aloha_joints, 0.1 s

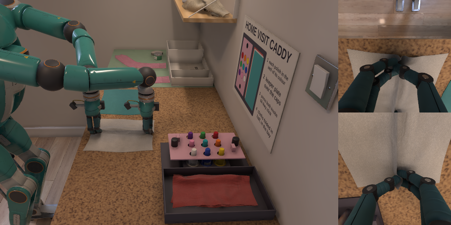R joints 91 28 -64 34 78 -82 -62, 655 -166 796, 0 0 -100, 5 100 0, 0, tips 0 4 141, 12 13 145, -12 17 144. L joints 104 4 -87 59 -91 75 164, 459 -157 797, 1 -1 -100, 5 100 -1, 0, tips 0 4 140, 12 -2 142, -12 6 143. Torso joints 443. Base. Camera 672 -1030 1411, 7 85 -52, 100 -6 3
[1.816, 0.077, -1.521, 1.026, -1.586, 1.310, 2.855, 0.00, 0.000, 0.004, 0.140, 0.012, -0.002, 0.142, -0.012, 0.006, 0.143, 1.585, 0.481, -1.121, 0.599, 1.353, -1.430, -1.090, 0.00, 0.000, 0.004, 0.141, 0.012, 0.013, 0.145, -0.012, 0.017, 0.144, 0.443, 0.000, 0.000, 0.000]

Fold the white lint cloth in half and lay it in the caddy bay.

[1.818, 0.081, -1.519, 1.030, -1.582, 1.313, 2.856, 0.00, 0.000, -0.012, 0.130, 0.012, 0.011, 0.135, -0.012, 0.021, 0.133, 1.588, 0.493, -1.118, 0.620, 1.353, -1.440, -1.079, 0.00, 0.000, 0.023, 0.127, 0.012, -0.007, 0.136, -0.012, 0.001, 0.138, 0.443, 0.000, 0.000, 0.000]
